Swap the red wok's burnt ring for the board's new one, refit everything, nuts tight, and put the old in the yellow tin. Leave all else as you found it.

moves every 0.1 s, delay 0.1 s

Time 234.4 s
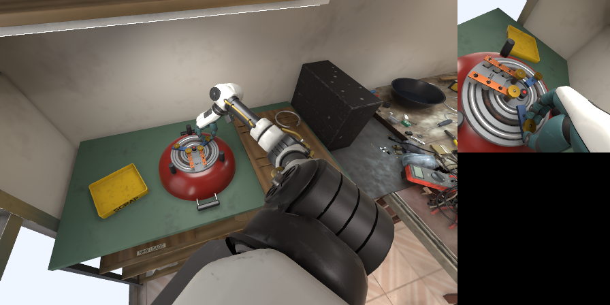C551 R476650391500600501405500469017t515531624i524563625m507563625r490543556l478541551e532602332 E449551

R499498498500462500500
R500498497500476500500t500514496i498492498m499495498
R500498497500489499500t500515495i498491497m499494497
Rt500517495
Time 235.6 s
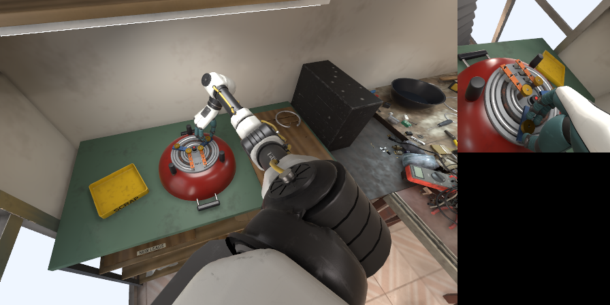C551 R476649391501600501413501451023t515527625i523565625m506564625r490543556l478541551e532602333 E449551

R501496498500547501500m500502500r500498504l500500503
R499496498500546501500i500501500m500502500l500499503
R499496498501545501500m500502500r500498506l501498506
R499497498501545500500
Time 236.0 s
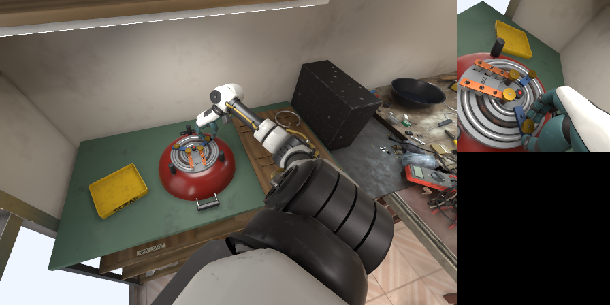C551 R476649391501600500401501514027t515525625i524568625m506567625r490541559l478541554e550604326 E449551

R499498498500545500500r500500504l500500503
R498499499500546501500r500500502l500500502
R499499499500549500500r500500502
R499499499500553500500r500500502
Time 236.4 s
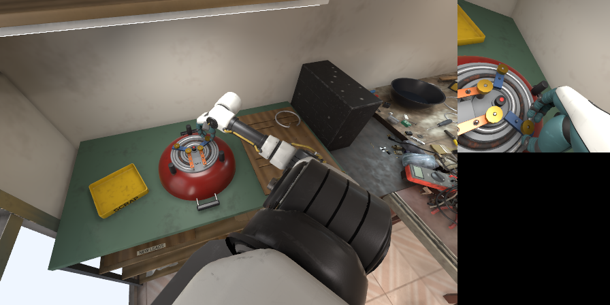C551 R476648391500600500428500570027t515525625i524568625m506568625r490541564l478540558e549613317 E449551

R499499499500555500500l501500501
R499500499500557499500r500499501
R499501499500557499500
R499502499500556499500
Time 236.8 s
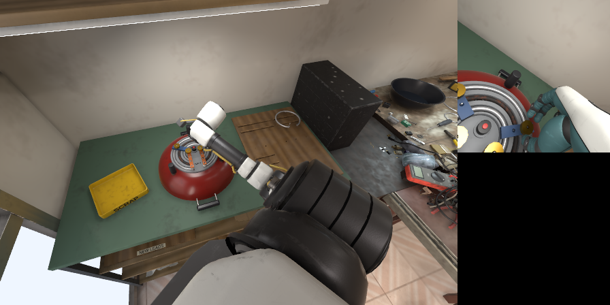C551 R476648391499600500497500600027t515525625i524568625m506568625r490540566l479539559e527623309 E449551

R499502499499556499500
R499501499499557499500
R499501498499551499500
R500501498499542499500
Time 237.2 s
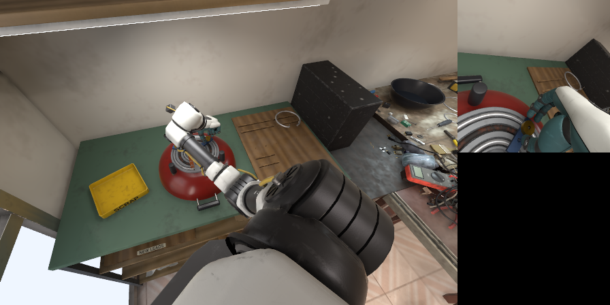C551 R476649391499600500568500573027t515525625i524568625m506568625r490540566l479539559e505619311 E449551

R500500498499528499500
R500498498500513499500
hold
hold
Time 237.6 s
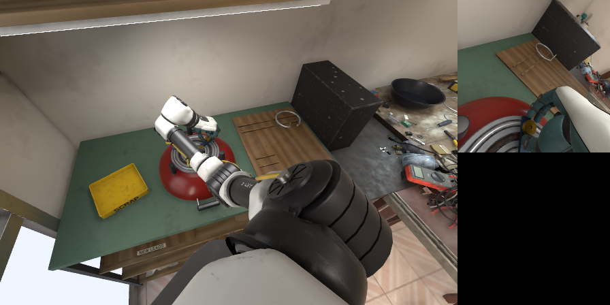C551 R477650391500600500588500547027t515525625i524568625m506568625r490540566l479539559e499616313 E449551

R500498498
Rt500506500i500495500m500496501
hold
Rt500506500i500495500m500495500
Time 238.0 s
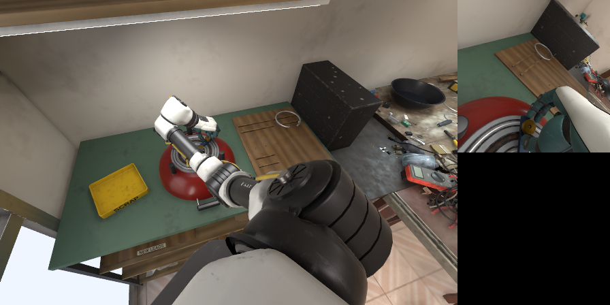C551 R476650391500600500588500547022t515528625i524565625m506566626r490540566l479539559e499616313 E449551

R500498499500499500500t500502499i500499500m500499499
Rt501507498i500497499m500497499r500500499l500500499
R501498499500498500500t501513496i499495498m500495498r500500497l500500497
R501498499500497500500t502517495i499493498m500493497
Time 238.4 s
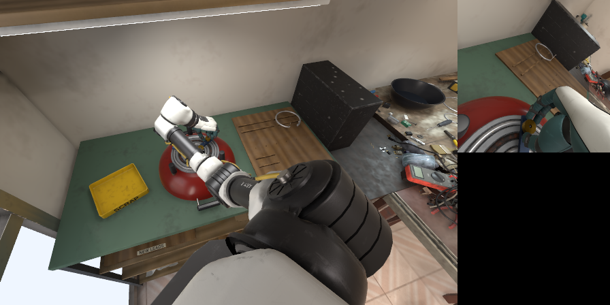C551 R476650391500600500588500548018t515530625i524563625m506564625r490540565l479539559e499616313 E449551

R501498499500492500500r500500497l501500497
R501498499500484500500t501517495i499493498m500493497r500500497
R501498499500468500500r500500497l500500498
R501498499500454500500r500500497l500500498
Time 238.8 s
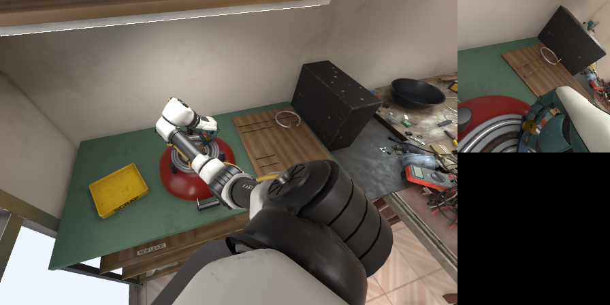C551 R477650391500600499578500562017t515531624i524562625m506563625r490540561l479540555e505619310 E449551

R501498499500447500500r500500497l500500498
R501498499501444500500l500501498
R501498499501444500500
R500498499500444500500t501518494r500501499l500501498
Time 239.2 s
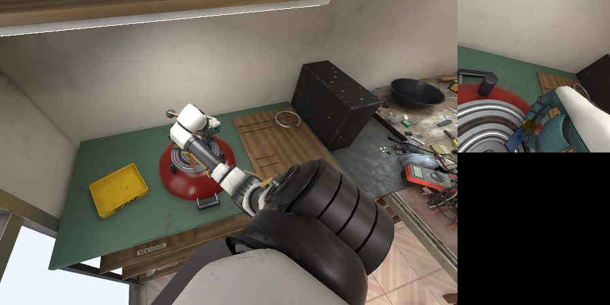C551 R476650391501600500517500599017t516530624i524562625m506562625r491540558l479540553e526624308 E449551

R500498499500444500500
R500498499500445501500
R500498499500447501500t500517495r499501499l500501499
R499498499500449501500
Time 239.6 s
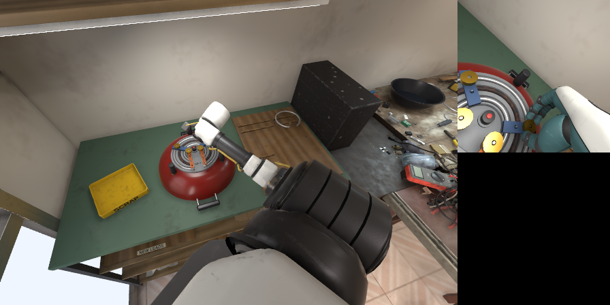C551 R476650391501600500452500588016t516531624i524562625m506563625r491540557l478541551e543618314 E449551

R499498499500452501500
R499498499499455501500t499517495r500502499
R499498499499455500500
R499498499500455500500
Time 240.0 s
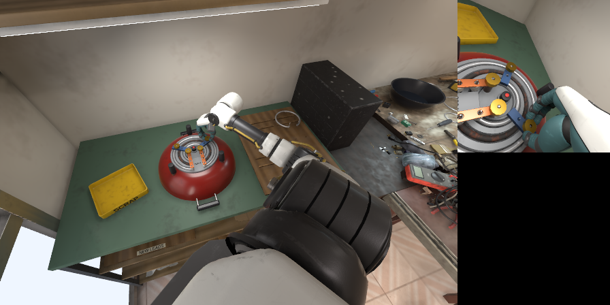C551 R476650391501600500405501531016t515531624i524562625m506563625r490542556l478542551e549605325 E449551

R500498499500454500500
R500498500500452500500
R499498500500450500500
R499498499500455501500
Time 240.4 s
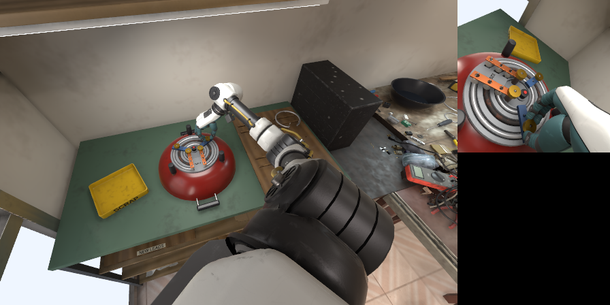C551 R476650391501600501406501467016t515532624i524563625m506564625r490543556l478542550e531602333 E449551

R499498498500463500500
R499498498500476500500
hold
hold
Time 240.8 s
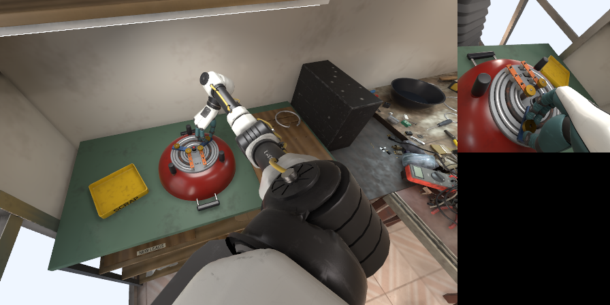C551 R476650391499600500429499429016t515531625i524562625m506563625r490543556l478542550e517596336 E449551

hold
R499497498501504499500t500509498i499496499m500496499
R499496498501511499500t500501500i500499500m500499500
R500496499501525499500t500498500i500502500m500502500
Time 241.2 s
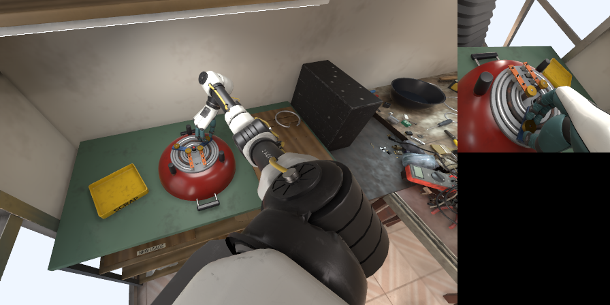C551 R476650391500600500427500431018t515530625i524562625m506563625r490543556l478542550e519598335 E449551

R501496499501538500500t500497500i500504500m500504500
R502496498500545500500t500497500i500505500m500505500
R501497498500547501500t500497500m500502500
R499497498500547501500m500501500r500500503l500499503
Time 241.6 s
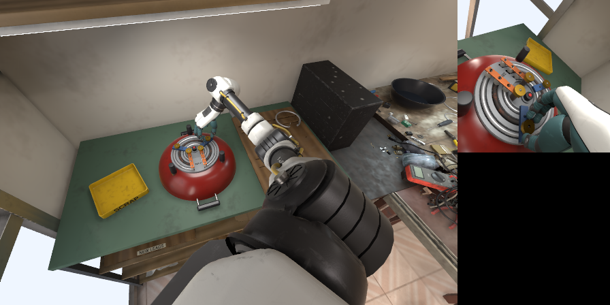C551 R476649391501600500403501476026t515527625i524567625m506568625r490543556l478542550e541603330 E449551

R499497498501546501500r500499504
R499496498501545500500r500498507l501498506
R499497498500545500500l500499503
R498498498500546501500r500501503
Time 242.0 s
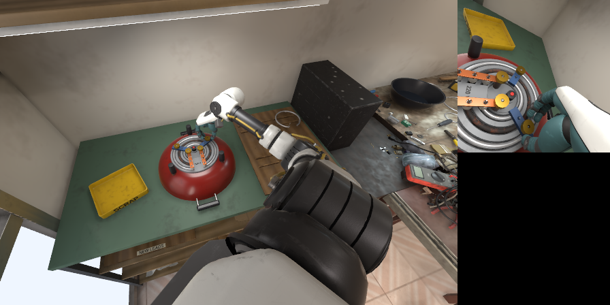C551 R476648391501600500408501539027t515525625i524568625m506568625r490541562l478540555e552607323 E449551

R499499499500548500500r500500502l500500502
R500499500500552500500r500500502
R499499500500555500500r500499502
R499500499500556499500l501500502
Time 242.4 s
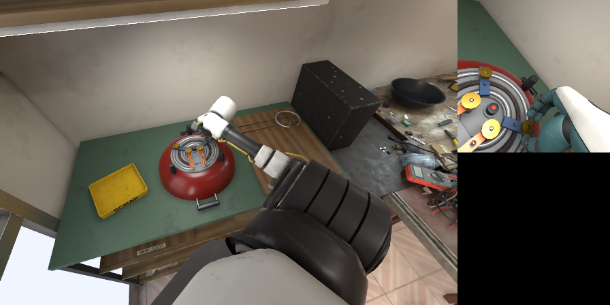C551 R476648391499600500454500589028t515525625i524568625m506568625r490541565l478540558e541619313 E449551

R499501499500556499500
R499502499500557499500
R499502499500556499500
R499502498499556499500l500499500
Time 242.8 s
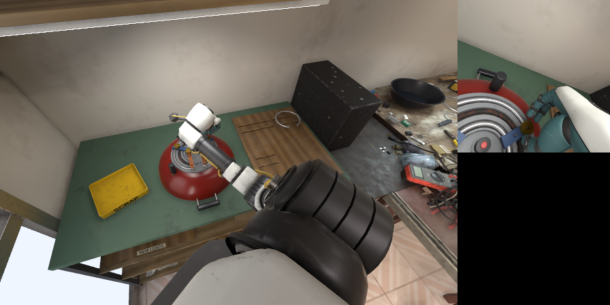C551 R476649391499600500530500595028t515525625i524568625m506568625r490541566l479540559e516623308 E449551

R499501498499553499500
R500500498499545499500
R500500498499533499500
R500499498499517499500
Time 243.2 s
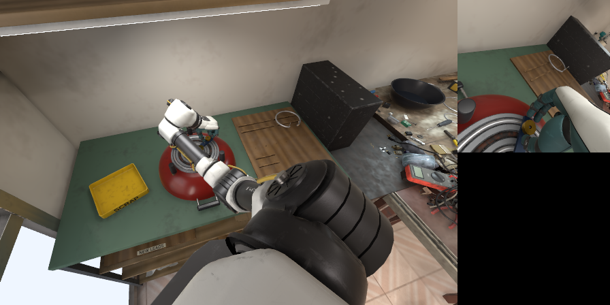C551 R477650391499600500583500555028t515525625i524568625m506568625r490540566l479539559e501616313 E449551

hold
hold
Rt500506499i500496500m500497500
Rt500507499i500495500m500495500
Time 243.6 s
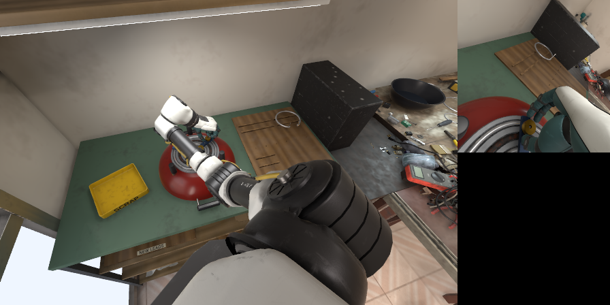C551 R476650391500600499588500547027t515526625i524568625m506568625r490540566l479539559e499615313 E449551

R500498499500499500500i500495500m500495500
R500498499t500499500i500495500m500495500
R500498499501498500500t501503499i499498499m500499499
R500498499501497500500t502510497i499496498m500497498r500500498l500501498
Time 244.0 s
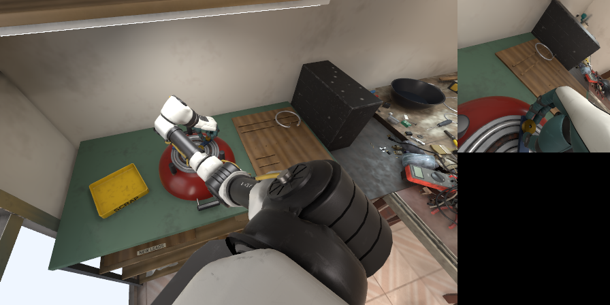C551 R476650391500600499588500548019t514529624i524563626m506563626r490540566l479539559e499616313 E449551

R500498498500492500500t502517495i499494498m499494497r500500497l501500497
R500498498500485500500t502517495i499493498r500500497l501501497
R501498499500470500500m500493497r500500497l501501498
R501498499500456500500i498492497r500500497l500500498
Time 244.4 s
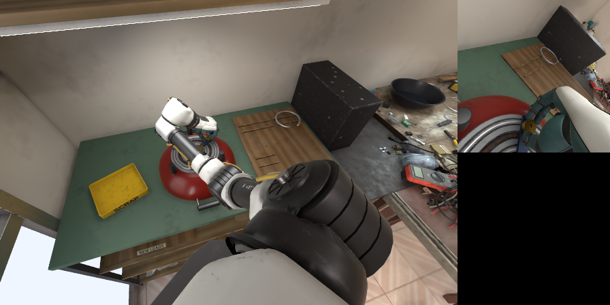C551 R476650391500600500579500561016t515532624i524563625m506563625r490540563l479540556e504619310 E449551

R501498499500447500500t501515495i499493498r500500497l500500498
R501498499500444500500r500500497l500500498
R500498499500445500500
R500498500501445501500t500515495r500501498l500501498
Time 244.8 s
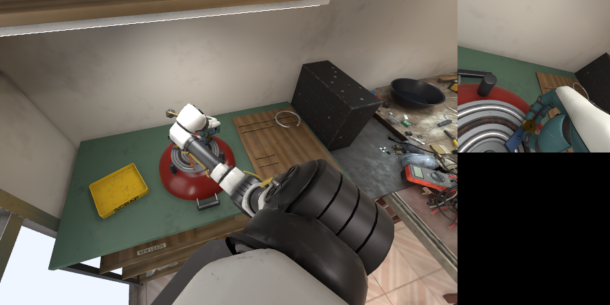C551 R476650391501600499519501598016t516531624i524562625m506563624r490540559l479540554e525624308 E449551

R500498500500445501500
R499498499500445501500
R499498499500446500500i498493498r499501498l500501499
R499498499500449501500
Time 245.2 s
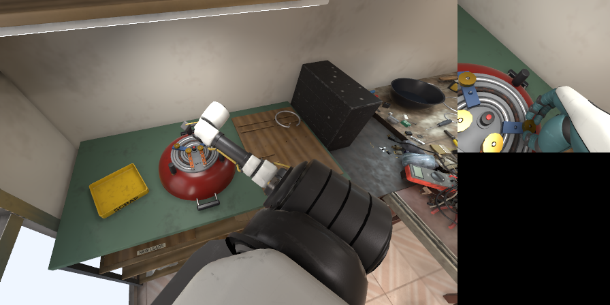C551 R476650391501600500445500584016t515531624i524562625m506563624r490541557l478541552e547615316 E449551

R499498499499452501500
R499498499499453501500
R500498500500454501500
R500498500500454500500
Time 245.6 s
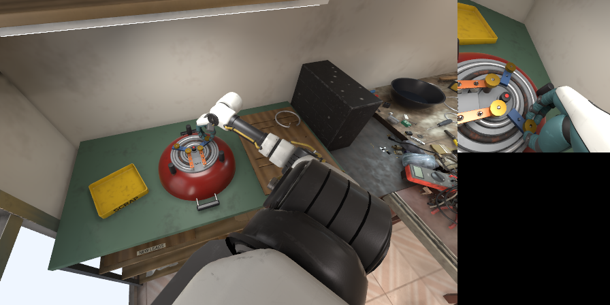C551 R476650391501600500405501531016t514532624i524562625m506563625r490542556l478542551e550605325 E449551

R500498500500454500500
R499498499500452500500
R499499499500450500500
R499498499500455500500
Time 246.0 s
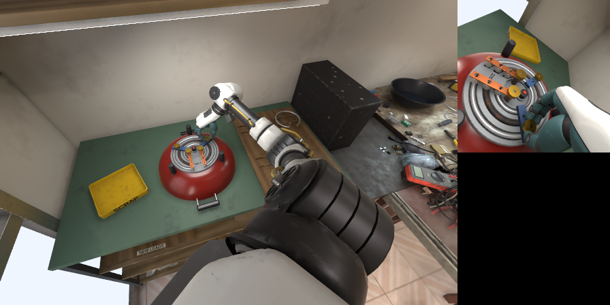C551 R476650391500600501406500467016t515532624i524562625m506563625r490542556l478542551e532602333 E449551

R499498498500463500500
R499496498500477499500
R500495497500490499500
R500495498
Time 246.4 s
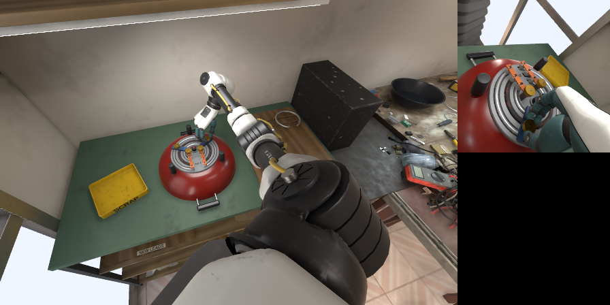C551 R476650391499600500429500430016t515532624i524562625m506563625r490542556l478542551e518597336 E449551

hold
hold
hold
R500488498500502500500
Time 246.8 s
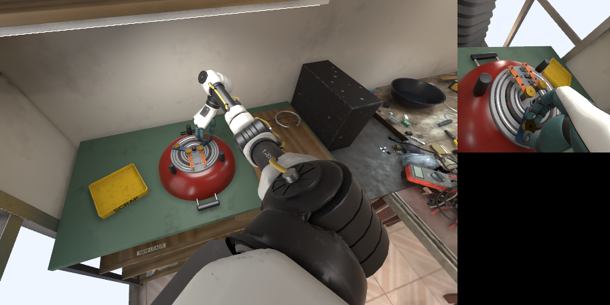C551 R476649391500600500429500429016t515532624i524562625m506563625r490542556l478542551e517597336 E449551

R500479498500505500500
R502474500500511500500t500515496m500493498r500501500
R506478503500517500500
R513484510500520500500
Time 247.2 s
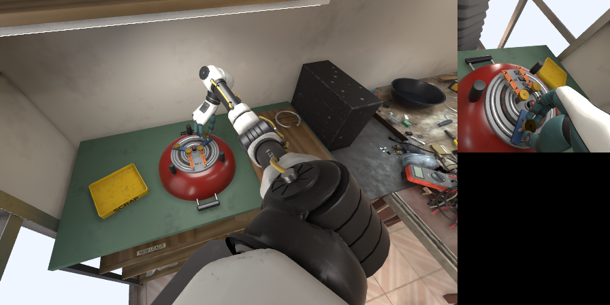C551 R477642391500600500422500437016t514532624i524562625m506563625r490542556l478542551e525597336 E449551

R518492515500521500500
R520497519500521500500
R520500519500521500500
R519501518500521500500
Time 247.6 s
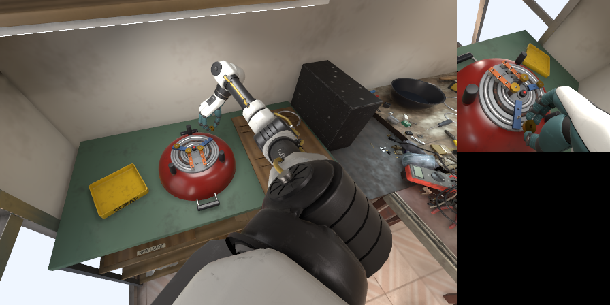C551 R483639399500600500407500462016t514532624i524562625m506563625r490543556l478542551e535595337 E449551

R518503517501521500500
R517507515501520500500
R515510514501520500500
R513514512500521500500
